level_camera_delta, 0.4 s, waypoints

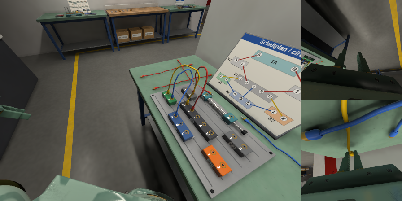R 770 465 -36, 69 67 26, -34 -2 94, 12. L -466 322 230, 20 90 38, -89 1 46, 34. Base. Head 12 47. Camera 501, 0 74 68, 100 0 0

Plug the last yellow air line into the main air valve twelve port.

R515498442499511503488 L500500500 B500500500 E500500
